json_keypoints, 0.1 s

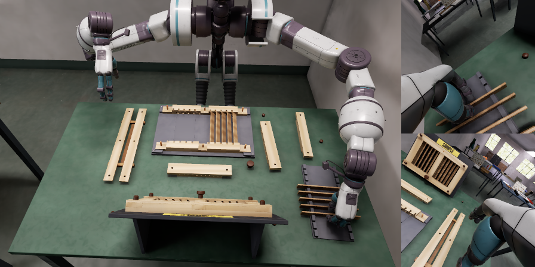R 501 -459 279, 0 0 -100, 100 0 0, 119, tips 21 -14 152, 30 130 154, 6 130 155. L 935 435 36, -18 1 -98, -98 6 18, 8, tips 21 -44 153, 33 -72 155, 8 -72 154. Base. Camera 1410 -53 1055, -64 -2 -76, -3 100 0
{"right": {"points": [501.0, -458.8, 399.0, 431.7, -459.3, 278.8, 570.7, -459.4, 279.2], "thumb": [21.3, -13.5, 151.9], "index": [29.9, 129.6, 153.6], "middle": [5.8, 130.3, 154.5]}, "left": {"points": [957.0, 433.5, 154.1, 921.7, 436.1, 38.6, 949.2, 434.3, 33.6], "thumb": [21.4, -43.9, 152.7], "index": [33.3, -72.4, 154.7], "middle": [8.5, -72.3, 154.0]}, "base": [0.0, 0.0, 0.000]}

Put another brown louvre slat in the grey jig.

{"right": {"points": [501.3, -458.5, 399.3, 432.0, -459.0, 279.2, 571.0, -459.1, 279.5], "thumb": [21.3, -13.4, 152.0], "index": [30.0, 129.5, 153.6], "middle": [5.7, 130.2, 154.5]}, "left": {"points": [956.3, 434.3, 143.6, 921.1, 436.9, 28.0, 948.6, 435.1, 23.0], "thumb": [21.1, -44.3, 152.8], "index": [33.3, -71.9, 154.8], "middle": [8.5, -72.0, 153.3]}}
